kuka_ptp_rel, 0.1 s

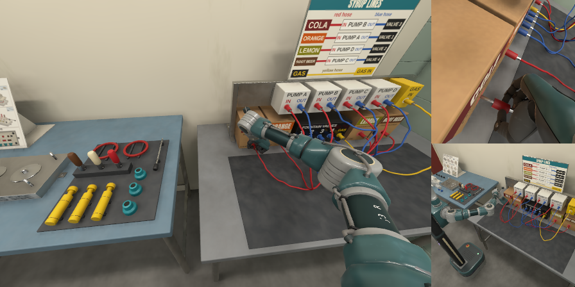R joints 76 36 -83 69 50 -90 129, 682 -259 33, 24 18 -96, 2 -98 -18, 4, tips 18 33 106, 18 59 108, 7 45 63, -10 42 56, -22 42 51. Torso joints 597. Base. Head -6 41. Camera 137 -11 566, 75 -8 -66, -10 -99 0

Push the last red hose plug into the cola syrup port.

PTP_REL {A1 0.05, A2 -0.21, A3 0.04, A4 -0.55, A5 -0.01, A6 0.16, A7 -0.30}
GRIP(0.0)
